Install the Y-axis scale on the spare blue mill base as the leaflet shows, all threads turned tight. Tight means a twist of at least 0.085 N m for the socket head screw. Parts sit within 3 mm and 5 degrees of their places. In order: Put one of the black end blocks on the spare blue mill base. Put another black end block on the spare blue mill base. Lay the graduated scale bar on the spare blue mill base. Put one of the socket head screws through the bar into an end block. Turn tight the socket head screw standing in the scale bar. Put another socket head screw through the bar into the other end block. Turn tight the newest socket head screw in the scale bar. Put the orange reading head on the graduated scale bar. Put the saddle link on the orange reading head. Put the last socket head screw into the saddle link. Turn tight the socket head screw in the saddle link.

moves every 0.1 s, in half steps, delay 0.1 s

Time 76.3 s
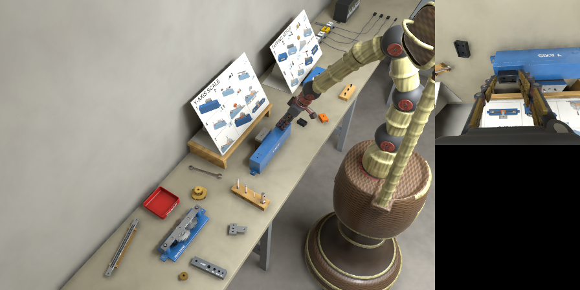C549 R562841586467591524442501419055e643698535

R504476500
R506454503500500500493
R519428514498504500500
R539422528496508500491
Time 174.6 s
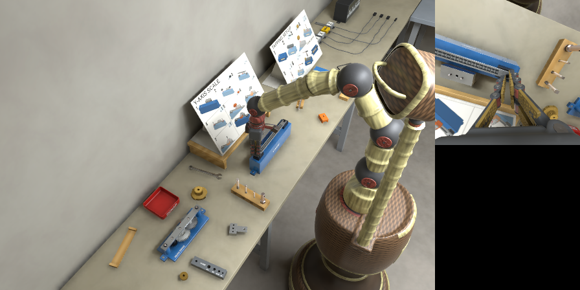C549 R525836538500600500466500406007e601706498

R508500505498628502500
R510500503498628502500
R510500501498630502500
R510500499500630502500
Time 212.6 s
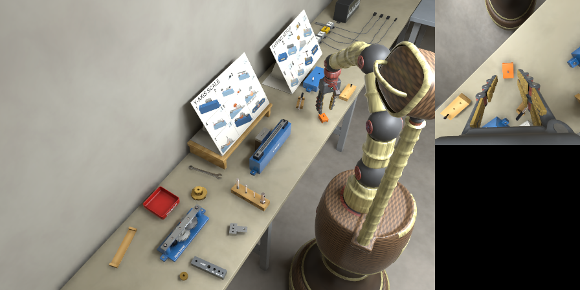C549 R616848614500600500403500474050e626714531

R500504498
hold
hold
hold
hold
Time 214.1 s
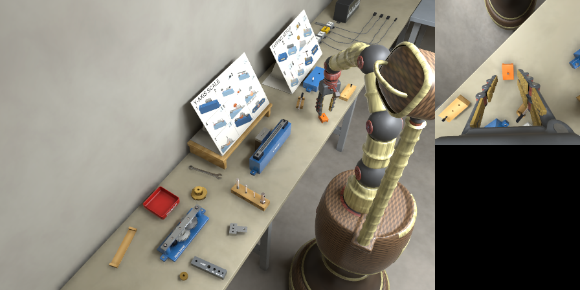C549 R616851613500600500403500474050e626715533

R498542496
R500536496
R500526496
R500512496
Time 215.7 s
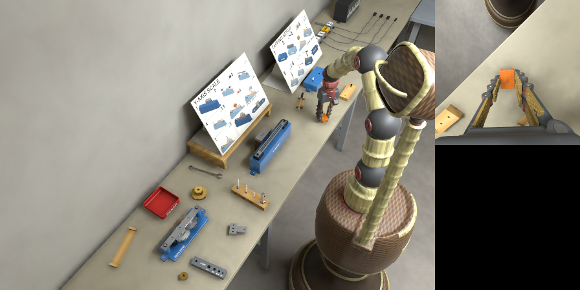C549 R615860613500600500404500473033e625719537

R500494498
R500482498
R500468498
R500454496
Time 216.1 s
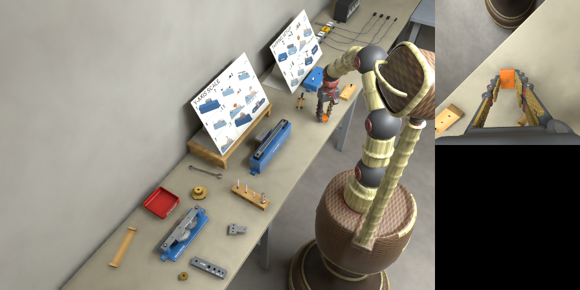C549 R615859613500600500404500473033e625718537

R500450496
R500454498
R502468498
R502482498
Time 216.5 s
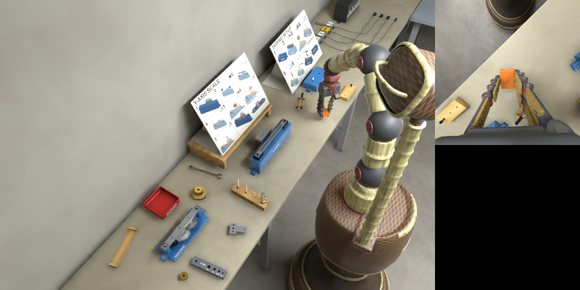C549 R615850613500600500404500473033e626715532

hold
hold
hold
R496472496510508503500
R491446491519516506500
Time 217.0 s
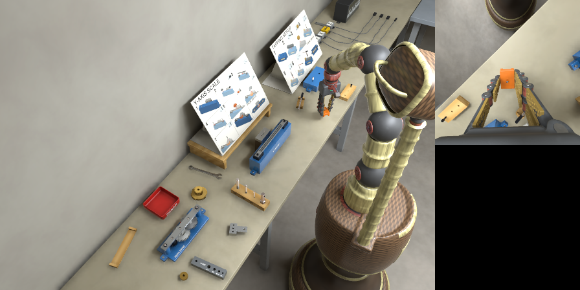C549 R615849613500600500404500474033e626713530

R482414484531524509500
R472402475535530514500
R455404465534534518500
R438420453526536521500
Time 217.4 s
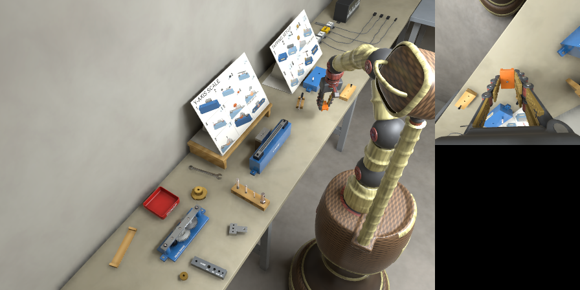C549 R612835611496598519401498488033e628706513

R419446444514532522500
R410466437504528522500
R407484430498526520500
R407492428494524519500
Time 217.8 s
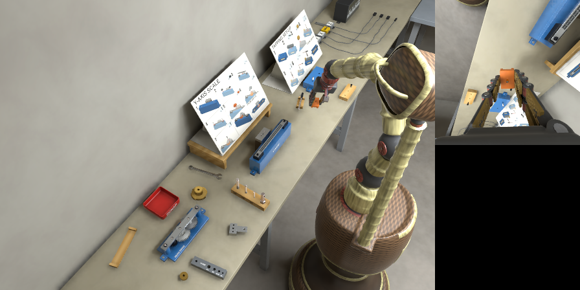C549 R597823600489594534402485510033e629702493

R405496426488522517500
R405498426486522517500
R405500426482522514500
R405502426481522512500
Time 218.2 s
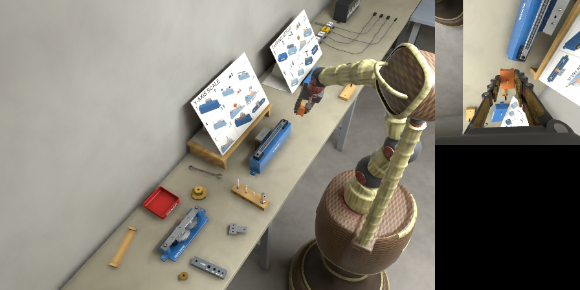C549 R578823586485594531407476528033e630701486

R405502428479522510500
R405504428479522506500
R409508428478522504500
R414514433478518502500
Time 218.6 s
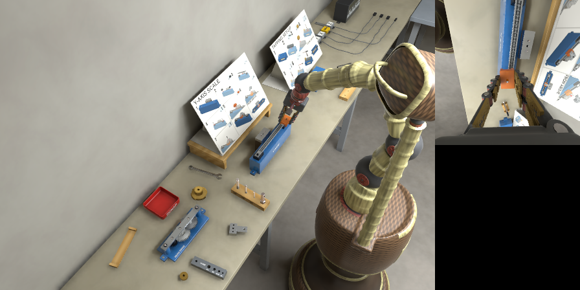C549 R559823572484596522415475546033e627701488

R437526449480512500500
R461534470484506496500
R485536486
R496528496
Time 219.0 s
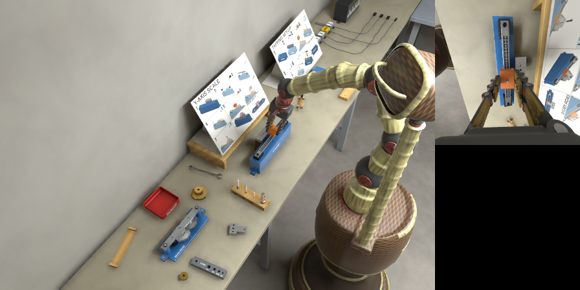C549 R546828561487598512419482557033e619702493

R504514498
hold
hold
hold
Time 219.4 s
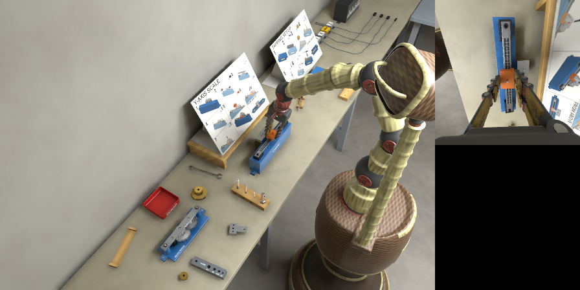C549 R545832561487599510419483557033e617703495

hold
hold
R502498500
R504498502
hold
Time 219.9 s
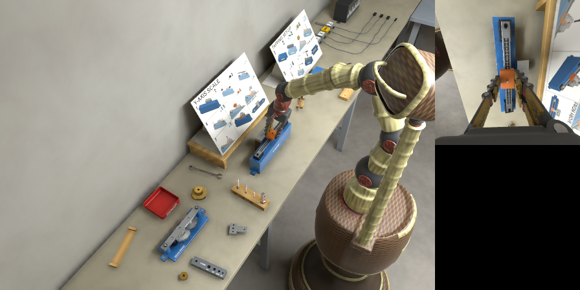C549 R545832561487599510419484557033e617703495

hold
hold
R502504502502500500500
R504512502504500500500
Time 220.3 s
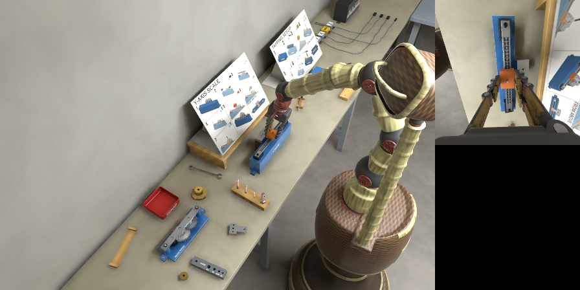C549 R545832561487599510419483557033e617703496

R504516502
R502512500
R500506502500500502500
R498500502
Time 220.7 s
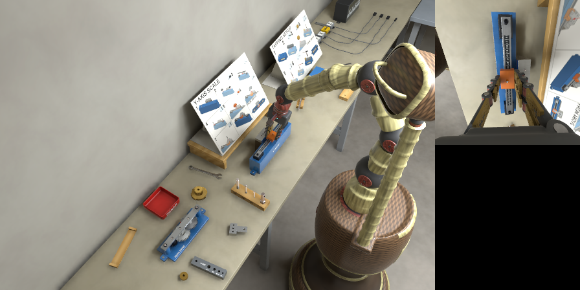C549 R545836562487598512419483556033e616704496

R498498502496500496500
R498498502493500489500
R498500504489500485500
R498502504489500485500
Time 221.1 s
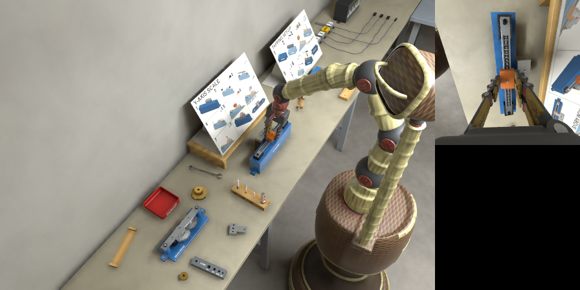C549 R544836562491599509419488557033e613704498

R500500504491500487500
R500502502493500489500
R502504500
R502506498498500498500
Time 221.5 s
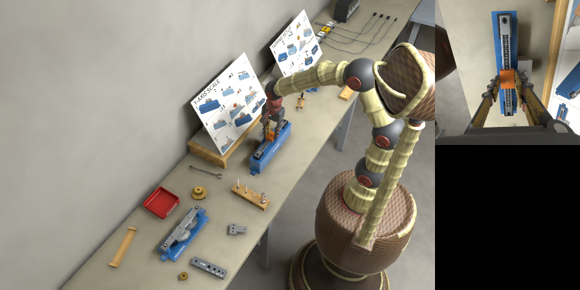C549 R544837563501600502418500557033e607706504

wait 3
R502502500500500500511
R502500500
hold
hold
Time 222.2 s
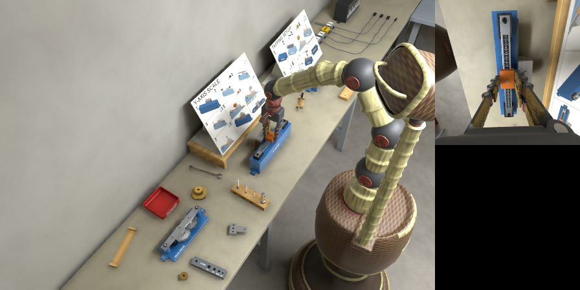C549 R544837563501600501418500557033e606706505

hold
hold
hold
hold
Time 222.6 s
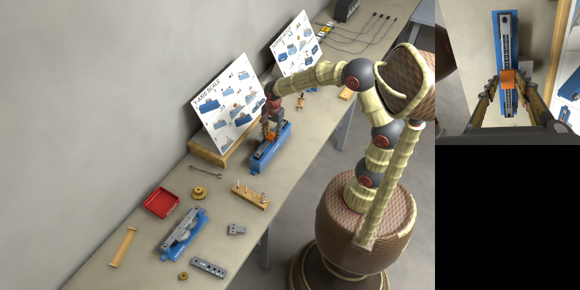C549 R544838563501600502418500557043e606707505

hold
hold
R502474498
R499450492502498502518
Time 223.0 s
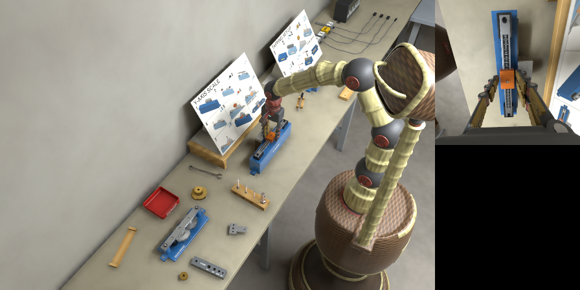C549 R544838563501600502418500557044e606706504

R487432467509488511500
R477436433514474520520
R463450406515458526500
R456468395518448524500
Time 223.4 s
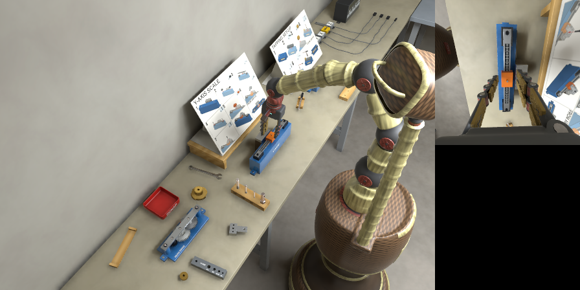C549 R540826554491599508412488547052e619702491

R453486391518442522500
R451492390518440518500
R453494389517440514500
R455494387515440510500
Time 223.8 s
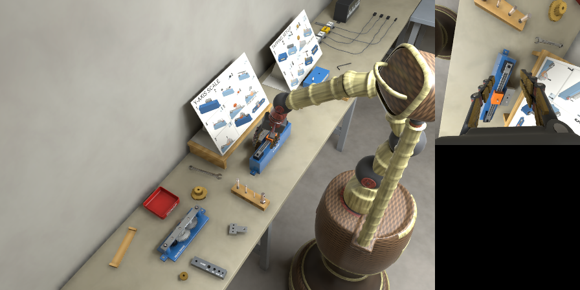C549 R532823535475596514404473513064e627701484

R455496387512442505500
R453496389510442503500
R453498389510440499500
R455500387510440499500
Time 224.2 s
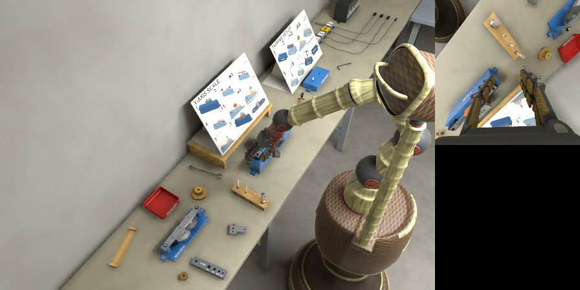C549 R521822510465593511410471467064e630701482

R455500387510442499500
R455500387510442499500
R455502387510442499500
R455504387512444499500
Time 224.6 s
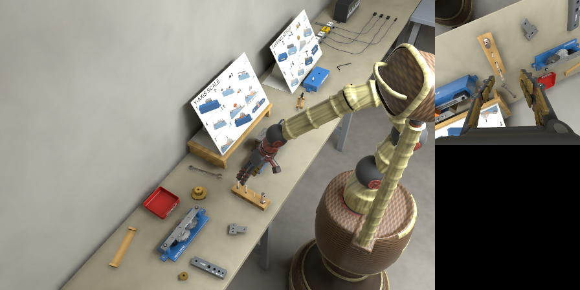C549 R513823491464593506427476436064e626701481

R455508387512444501500
R457516389514444501500
R462540402516446502500
R470566419518452500500
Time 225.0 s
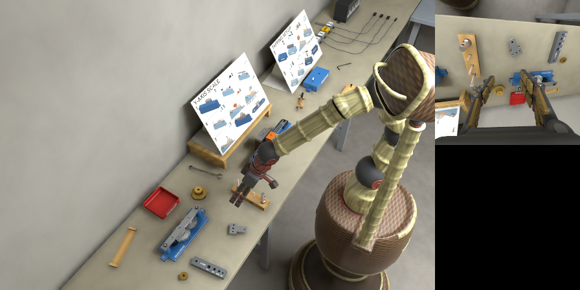C549 R502825466463593501461485409064e613703478

R479586446520462500500
R489588471518472502500
R497578488512482501500
R501560494506488503500
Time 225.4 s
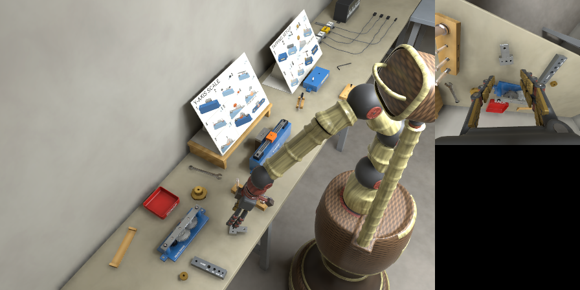C549 R498840456463593504483497402064e602708473

R502542498
R504532500502498500500
hold
R504506500500500500500
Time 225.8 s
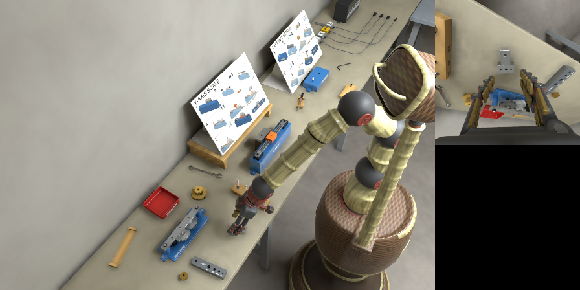C549 R498850456462592505488500401064e596712471

R502496500
hold
hold
hold
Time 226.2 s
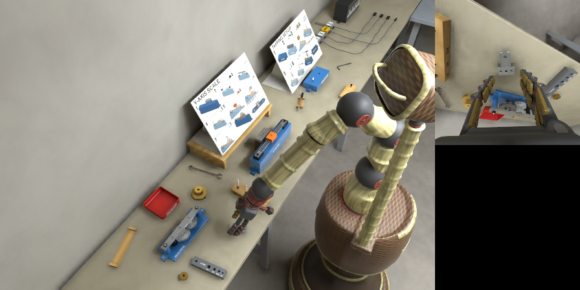C549 R498851456462592505488500401064e596712471

R502518504
R501538506
R501550506
R502538502
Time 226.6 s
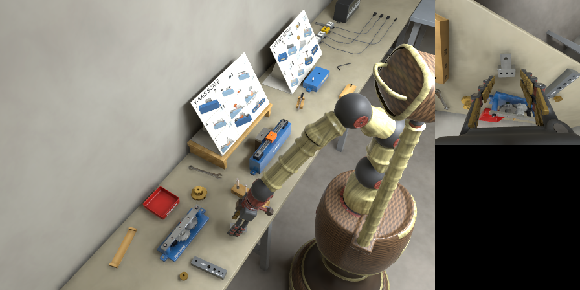C549 R498856456462593505488500401064e592715471

R504522502
hold
hold
R504496500500500500472
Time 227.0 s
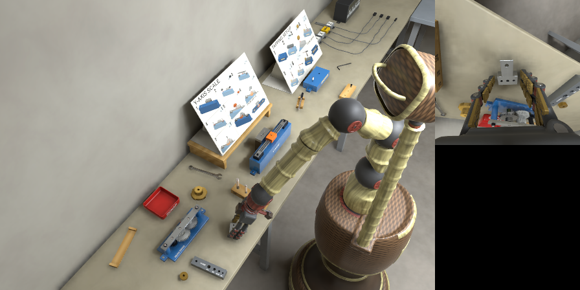C549 R498861457462592505488500401064e590717470

hold
hold
R502496500
hold
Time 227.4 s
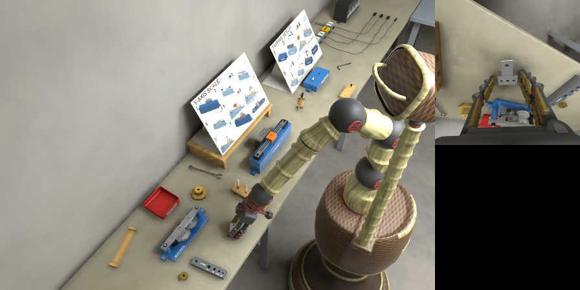C549 R498861457462593505488500401057e590717470

R502496500
hold
hold
hold
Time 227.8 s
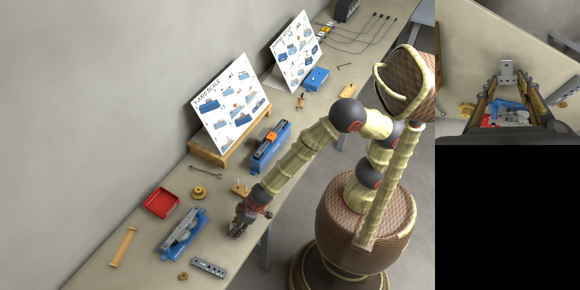C549 R498861457462593505488500401047e590717470

hold
R502494500
R502482500
R502468500
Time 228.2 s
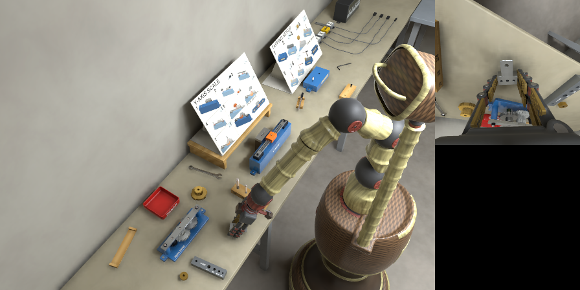C549 R498860456462593505488500401047e590717470

R504454500
R504450502
R504454500
R502466500
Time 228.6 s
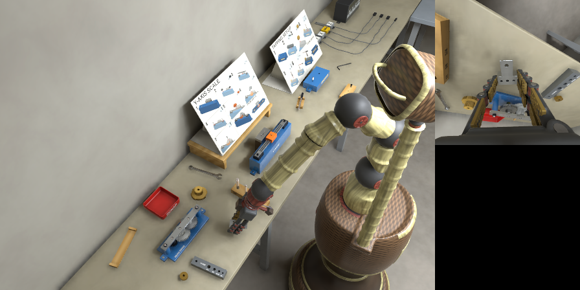C549 R498851457462592505488500401047e595712471

R502482500
hold
R502496502
hold
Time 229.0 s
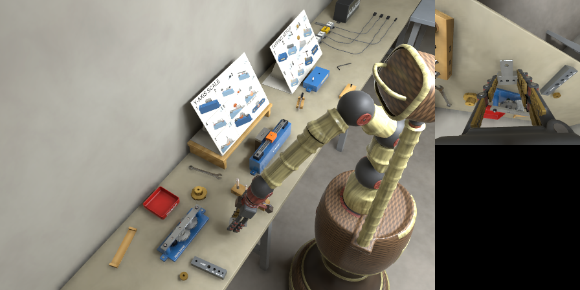C549 R498850456462593505488500401047e596711472

hold
R504496500
R504492500
R506472505
R507448511498498502500
R510418521494498501500
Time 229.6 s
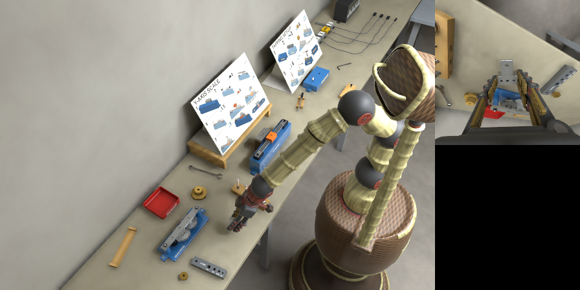C549 R498848457462593505488500401047e597711472

R513400533
R520400556496502500500
R528416577496504500500
R534442598498508498500
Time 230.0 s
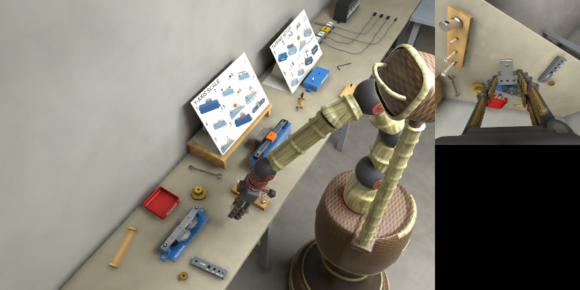C549 R500831463462592501489497401047e610704477

R537464610500512498500
R541484615502516498500
R542490617504516498500
R542494617504518498500
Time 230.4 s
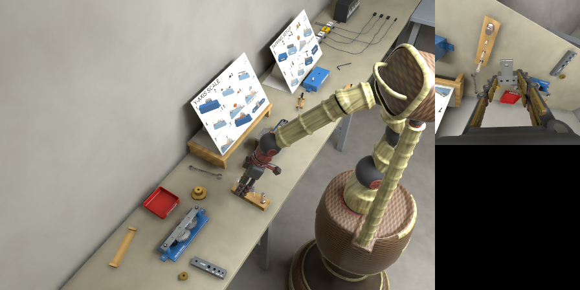C549 R508823486462593502481495402047e623701482

R542494619504518498500
R542496619506518499500
R544496619506518497500
R544498619506518497500
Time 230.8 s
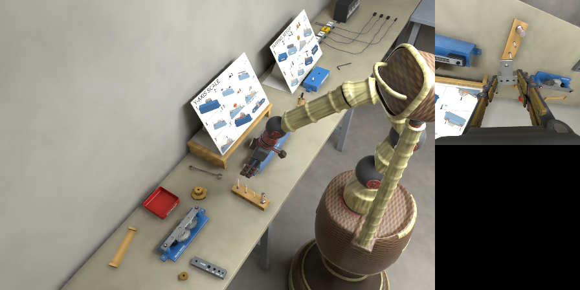C549 R515822506463593507471496404047e626700482

R544498619506520499500
R544500619506520499500
R544502617504518498500
R542502619504518498500
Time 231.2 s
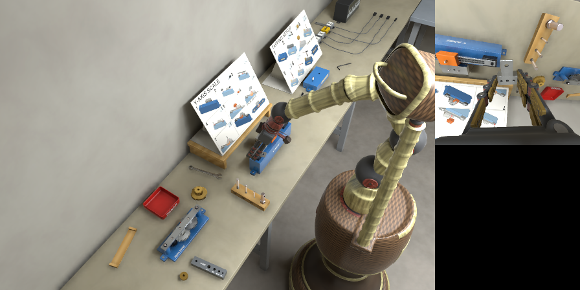C549 R523822529465593514460499409047e627700483

R542504619504518498500
R544506619504518498500
R543508613504516500500
R538516596502514500500
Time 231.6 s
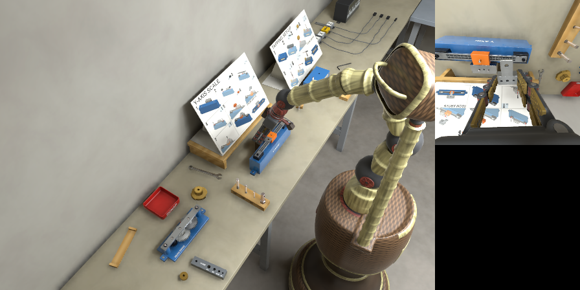C549 R531823552468593519450500414047e624701487

R530524575500512500500
R518530544500508500500
R508528517
R504516500
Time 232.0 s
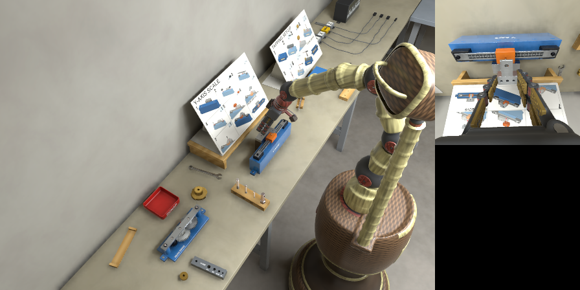C549 R537828568469593521443499418047e619702494

R502502498
hold
hold
hold
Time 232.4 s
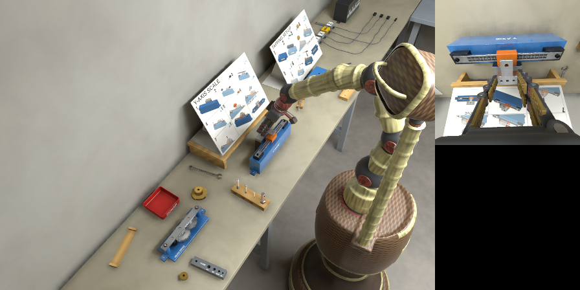C549 R537830568469593522443500418047e619703494

R498502502
R496508504
R496516504
R500520502
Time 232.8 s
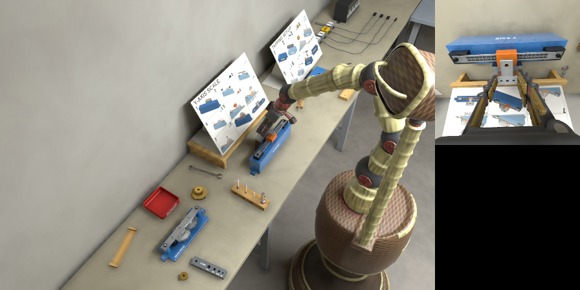C549 R536831568469593521443500418047e617703495

R502520500
R504516498
R502510500
hold
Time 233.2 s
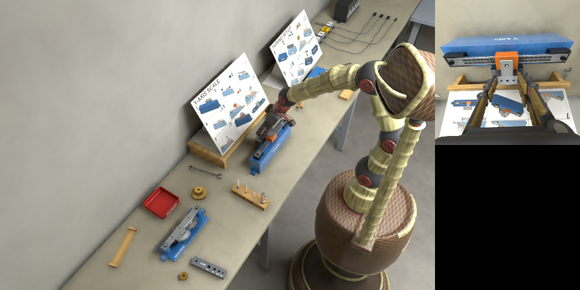C549 R536836568469593521443500418047e615704497

hold
R502500500500500500511
R502498500
hold
